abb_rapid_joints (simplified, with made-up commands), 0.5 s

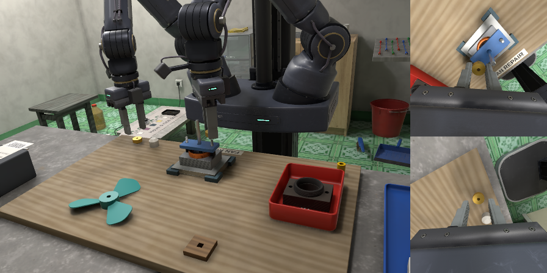R joints 21 25 21 119 -43 45 -39, 386 -241 66, 0 0 -100, -94 33 0, 37. L joints -63 57 -58 94 31 59 127, 458 32 115, 0 0 -100, -79 -62 0, 25. Torso joints 540. Base. Camera 1042 336 386, -80 -44 -40, -44 89 -9
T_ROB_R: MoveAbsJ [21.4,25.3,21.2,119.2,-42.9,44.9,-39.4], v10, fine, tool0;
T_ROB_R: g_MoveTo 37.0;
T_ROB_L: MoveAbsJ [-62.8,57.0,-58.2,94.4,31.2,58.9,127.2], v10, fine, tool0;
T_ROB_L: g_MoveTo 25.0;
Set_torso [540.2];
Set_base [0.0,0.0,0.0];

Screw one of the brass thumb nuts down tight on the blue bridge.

T_ROB_L: MoveAbsJ [-62.2,57.6,-57.3,95.6,32.2,56.6,126.4], v30, fine, tool0;
T_ROB_L: g_MoveTo 13.2;
Set_base [-0.1,-0.1,0.0];
